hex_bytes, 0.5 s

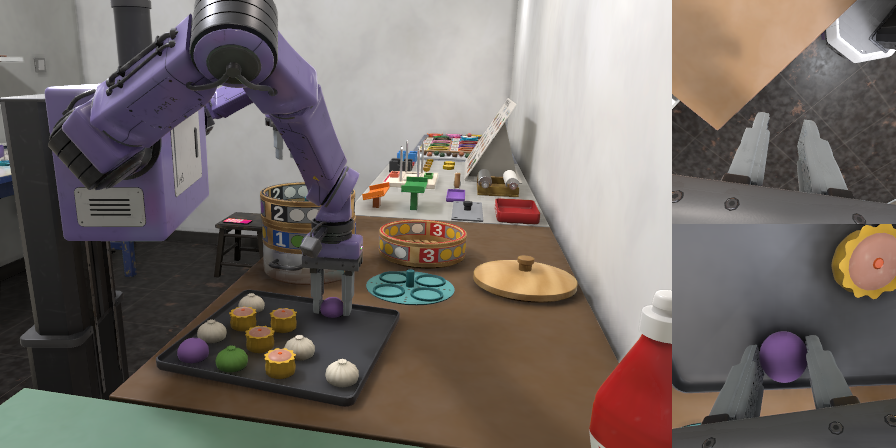R -4 389 881, 0 100 0, -98 0 20, 40. L -128 212 1442, 0 100 0, -92 0 -40, 29. Base. Camera 1303, 0 27 96, 100 0 0

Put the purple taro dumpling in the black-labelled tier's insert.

73388D3738027FF8859B4800800800800800800B16800800800
